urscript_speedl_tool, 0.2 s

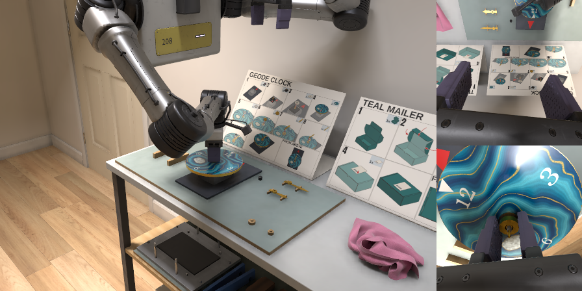R -10 569 1165, 0 100 0, -1 0 -100, 25. L 141 167 1170, -3 100 -5, -56 2 83, 94. Base. Camera 670, 0 42 91, 100 -1 0

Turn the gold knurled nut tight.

speedl(in_tool([0.000, 0.000, 0.000, 0.00, 0.00, 1.99]), a=5) # right
rq_move(254) # right
speedl(in_tool([0.000, 0.000, 0.000, 0.00, 0.00, 0.00]), a=5) # left
rq_move(0) # left
set_base([0.000, 0.000, 0.00])
